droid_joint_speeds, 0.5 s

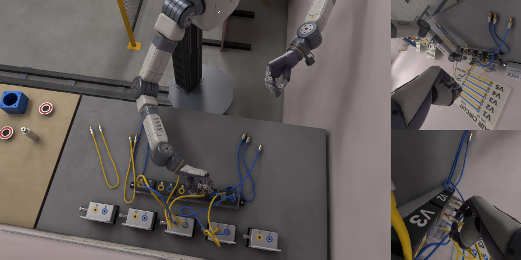R joints -3 43 31 81 93 -44 -135, 553 -641 90, 80 -51 -30, 53 85 -2, 2, tips 18 34 107, 18 57 107, 7 45 63, -10 43 56, -22 42 51. L joints 101 10 -99 86 -22 18 5, 540 -250 332, 54 -84 3, 72 48 50, 0, tips 14 -46 122, 22 -51 126, 4 -49 125, -13 -51 122, -28 -53 109. Torso joints 708. Base. Camera 658 -797 1184, -26 29 -92, 76 65 -1

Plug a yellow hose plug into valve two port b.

[-0.03, 0.02, -0.02, 0.01, -0.04, -0.01, 0.11, 1.00, 0.000, 0.000, 0.000, 0.000, 0.000, 0.000, 0.000, 0.000, 0.000, 0.000, 0.000, 0.000, 0.000, 0.000, 0.000, 0.00, 0.00, 0.00, 0.00, 0.00, 0.00, 0.00, 0.99, 0.000, 0.000, 0.000, 0.000, 0.000, 0.000, 0.000, 0.000, 0.000, 0.000, 0.000, 0.000, 0.000, 0.000, 0.000, 0.000, 0.000, 0.000, 0.000]
